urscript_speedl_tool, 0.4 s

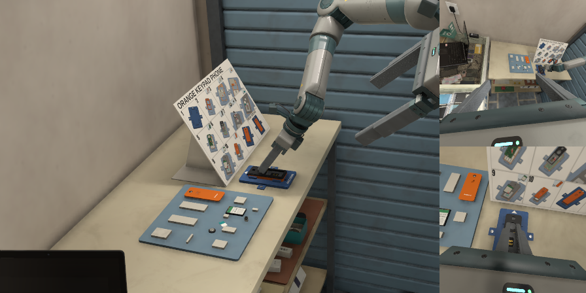R 68 867 1530, -52 83 22, 39 0 92, 14. L 227 397 876, -56 66 50, 36 -35 86, 128. Base. Camera 1757, -4 46 89, 100 8 0

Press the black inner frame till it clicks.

speedl(in_tool([0.035, 0.000, -0.049, 0.00, 0.00, 0.00]), a=5) # right
rq_move(226) # right
speedl(in_tool([0.002, -0.001, 0.003, 0.00, 0.00, 0.00]), a=5) # left
rq_move(0) # left
set_base([0.000, 0.000, 0.000])
